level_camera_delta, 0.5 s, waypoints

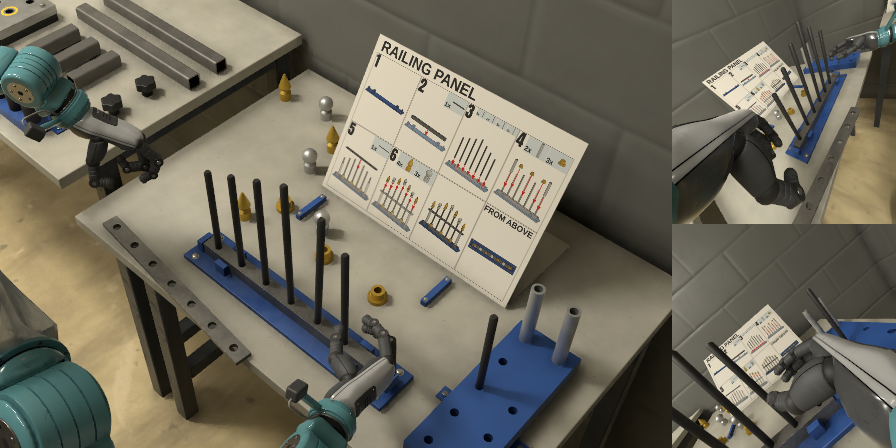R 23 989 731, -21 11 97, 98 0 21, 24, tips 15 27 124, 24 66 126, 7 66 125. L -334 946 982, 6 97 -25, -98 0 -21, 23, tips 17 -20 107, 16 -74 108, 6 -43 74. Base. Camera 1117, 0 73 69, 100 0 0

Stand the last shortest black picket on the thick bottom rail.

R645521423502544500499t500499500i500500500m500500500 L500500500500500500499t500501500i500500501m500500500 B500500500
